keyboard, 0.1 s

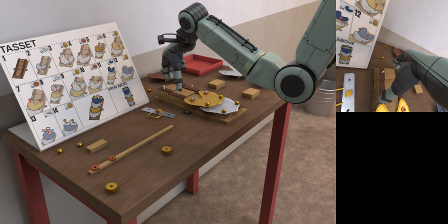R 13 399 1085, 0 100 0, -33 0 94, 108, tips 22 -10 148, 28 123 150, 7 113 150, -13 49 80. Base. Camera 1277, 0 43 90, 100 1 0

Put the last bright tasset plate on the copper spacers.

> z7 index 0 2 0 middle 0 1 0
